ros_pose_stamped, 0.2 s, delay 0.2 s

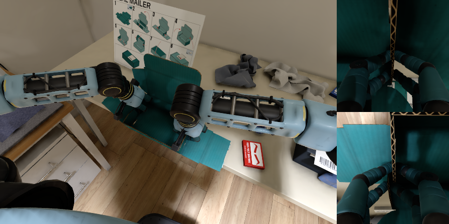R 420 59 819, 28 -4 -96, 14 99 0, 0, tips 19 -5 131, 19 8 130, -19 1 128, -19 -13 130. L 479 264 825, 47 -7 -88, 14 99 0, 0, tips 18 6 130, 19 -6 130, -19 -8 130, -19 4 129. Base. Head 20 52. Camera 123 27 1303, 58 21 -79, 34 -94 0
right_pose: {position: {x: 0.4201, y: 0.0594, z: 0.8193}, orientation: {x: 0.071, y: 0.987, z: -0.010, w: 0.143}}
right_gripper: {position: 0.0000}
right_thumb: {thumb_x: 0.0185, thumb_y: -0.0051, thumb_z: 0.1307}
right_index: {index_x: 0.0186, index_y: 0.0085, index_z: 0.1304}
right_middle: {middle_x: -0.0186, middle_y: 0.0011, middle_z: 0.1283}
right_ring: {ring_x: -0.0186, ring_y: -0.0130, ring_z: 0.1298}
left_pose: {position: {x: 0.4792, y: 0.2635, z: 0.8248}, orientation: {x: 0.065, y: 0.968, z: -0.019, w: 0.242}}
left_gripper: {position: 0.0000}
left_thumb: {thumb_x: 0.0185, thumb_y: 0.0060, thumb_z: 0.1298}
left_index: {index_x: 0.0186, index_y: -0.0058, index_z: 0.1303}
left_middle: {middle_x: -0.0186, middle_y: -0.0077, middle_z: 0.1297}
left_ring: {ring_x: -0.0186, ring_y: 0.0043, ring_z: 0.1294}
base: {forward: 0.0000, left: 0.0000, turn_left: 0.000}
head: {pan: 0.351, tilt: 0.907}

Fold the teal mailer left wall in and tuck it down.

right_pose: {position: {x: 0.4207, y: 0.0596, z: 0.8096}, orientation: {x: 0.069, y: 0.954, z: -0.021, w: 0.291}}
right_thumb: {thumb_x: 0.0185, thumb_y: 0.0249, thumb_z: 0.1077}
right_index: {index_x: 0.0186, index_y: -0.0335, index_z: 0.0934}
right_middle: {middle_x: -0.0186, middle_y: -0.0329, middle_z: 0.0963}
right_ring: {ring_x: -0.0186, ring_y: 0.0258, ring_z: 0.1004}
left_pose: {position: {x: 0.4801, y: 0.2653, z: 0.8204}, orientation: {x: 0.065, y: 0.969, z: -0.016, w: 0.240}}
left_gripper: {position: 0.0001}
left_thumb: {thumb_x: 0.0185, thumb_y: -0.0221, thumb_z: 0.1107}
left_index: {index_x: 0.0186, index_y: 0.0357, index_z: 0.0925}
left_middle: {middle_x: -0.0186, middle_y: 0.0311, middle_z: 0.0967}
left_ring: {ring_x: -0.0186, ring_y: -0.0346, ring_z: 0.0935}
base: {forward: 0.0001, left: 0.0000, turn_left: 0.000}
